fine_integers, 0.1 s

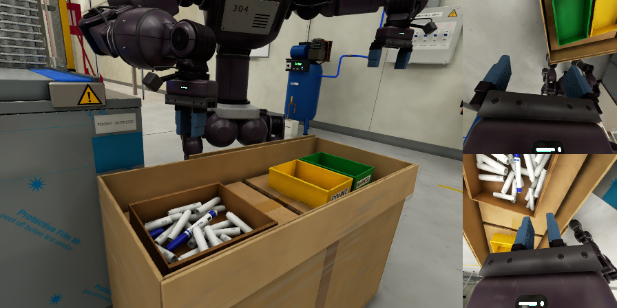R 749 -256 627, 4 -3 -100, -60 -80 0, 25. L 563 378 797, 0 0 -100, 0 -100 0, 94. Camera 1286 -299 754, -92 23 -32, 23 97 6
74867,-25619,62709,29592,-9951,813,2496,56302,37826,79731,31395,-36,-11,9400

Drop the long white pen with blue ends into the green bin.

77677,-25128,60309,29015,-11483,931,2496,56223,39250,80031,31412,-28,41,9400
